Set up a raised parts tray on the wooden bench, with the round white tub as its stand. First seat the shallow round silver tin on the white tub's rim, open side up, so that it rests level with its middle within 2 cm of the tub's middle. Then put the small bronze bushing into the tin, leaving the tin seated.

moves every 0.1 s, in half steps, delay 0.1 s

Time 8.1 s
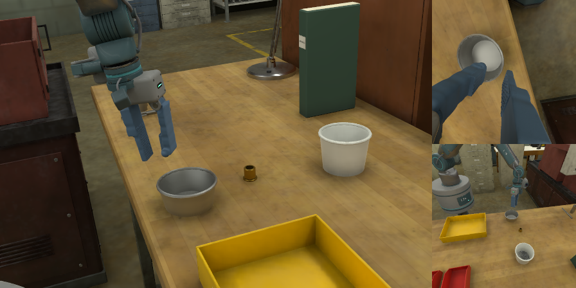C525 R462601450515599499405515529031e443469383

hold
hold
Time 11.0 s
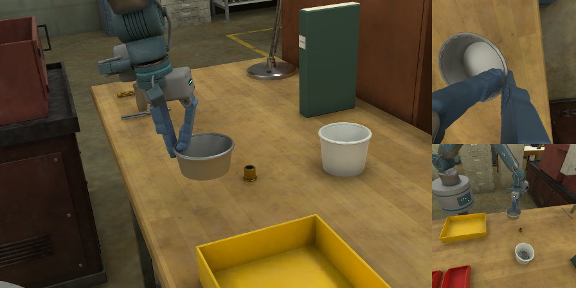C525 R476599453515599501403515519005e450471383

R602462518500470500500
R606474519500470498500
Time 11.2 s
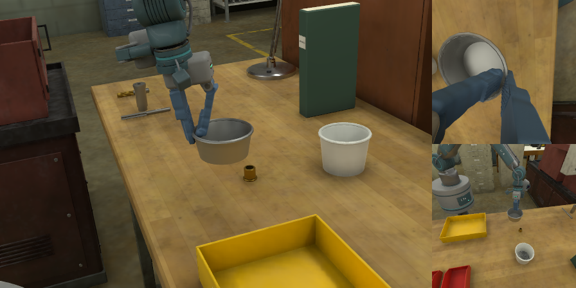C525 R486594455515599502401514508005e455470381

R606484519500470498500
R608484521500470498500
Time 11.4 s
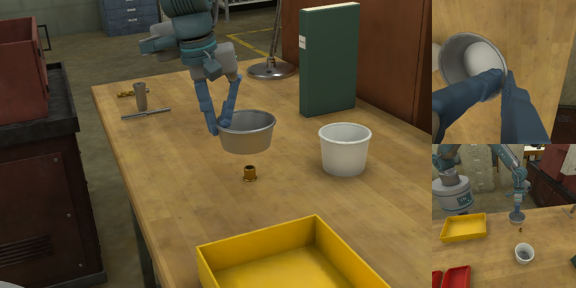C525 R497593457514599503401514498005e460472381

R608486519500470498500
R608486521502470498500
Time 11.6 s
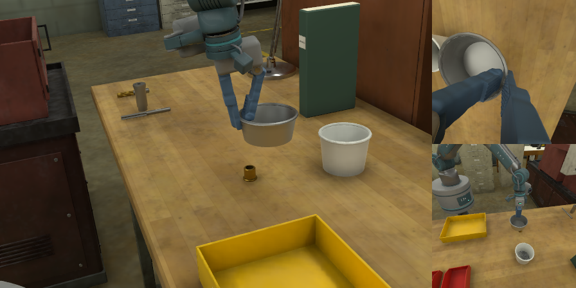C525 R508591459514599505402514487005e466475381

R606488519502468498500
R606490521500470498500
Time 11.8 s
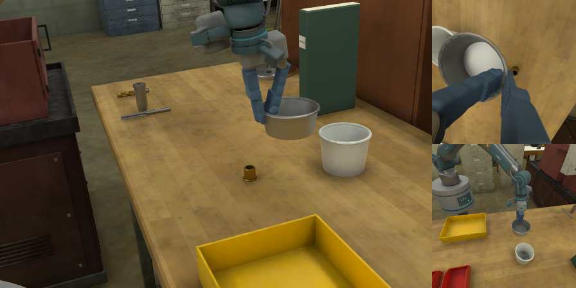C525 R519590462513599507404514477005e471479381

R600494518500472498500
R590500518500476498500
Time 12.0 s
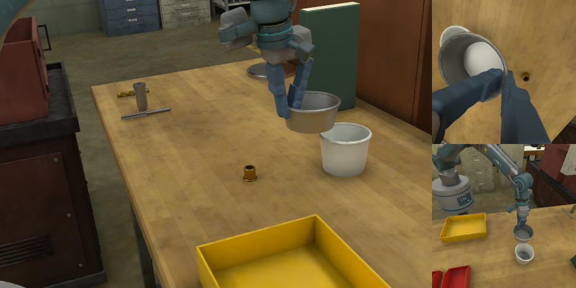C525 R530590464513599508407514467005e477485381

R575504514502486498500
R559510511
